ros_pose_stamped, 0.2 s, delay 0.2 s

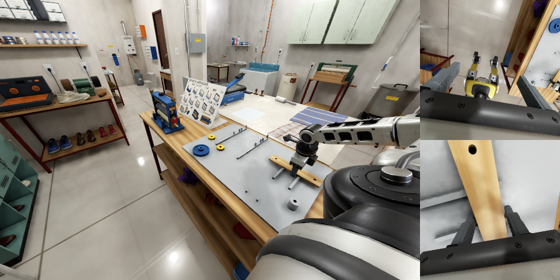R 197 -639 32, 0 -19 -98, 1 -98 19, 55. L 403 16 531, 0 0 -100, 0 -100 0, 110. Base. Head -40 34. Camera 108 -57 496, 63 -53 -56, -64 -77 0
right_pose: {position: {x: 0.1969, y: -0.6390, z: 0.0315}, orientation: {x: 0.995, y: 0.006, z: -0.001, w: 0.095}}
right_gripper: {position: 0.0546}
left_pose: {position: {x: 0.4034, y: 0.0155, z: 0.5313}, orientation: {x: 1.000, y: 0.000, z: 0.001, w: 0.001}}
left_gripper: {position: 0.1100}
base: {forward: 0.0000, left: 0.0000, turn_left: 0.000}
head: {pan: -0.698, tilt: 0.600}

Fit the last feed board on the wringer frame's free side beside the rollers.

right_pose: {position: {x: 0.1969, y: -0.6391, z: 0.0396}, orientation: {x: 0.995, y: 0.006, z: -0.001, w: 0.095}}
right_gripper: {position: 0.0430}
base: {forward: 0.0003, left: 0.0000, turn_left: 0.000}
